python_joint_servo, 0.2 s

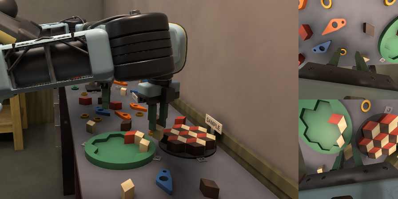R joints 136 27 -104 99 -78 81 -43, 510 -105 93, 1 0 -100, 92 38 0, 26. L joints 128 43 -95 124 94 -87 64, 413 159 75, 0 0 -100, -30 -96 0, 43. Torso joints 354. Base. Camera 245 -817 401, 30 91 -30, 95 -30 5
right.servo_j([2.377, 0.477, -1.814, 1.732, -1.359, 1.420, -0.753])
right.gripper.move(0.026)
left.servo_j([2.234, 0.751, -1.653, 2.170, 1.649, -1.522, 1.112])
left.gripper.move(0.043)
torso.move(0.354)
base.move(0.000, 0.000, 0.000)

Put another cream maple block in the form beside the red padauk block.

right.servo_j([2.394, 0.418, -1.788, 1.795, -1.343, 1.414, -0.674])
right.gripper.move(0.022)
left.servo_j([2.282, 0.926, -1.680, 2.250, 1.665, -1.527, 0.929])
torso.move(0.349)
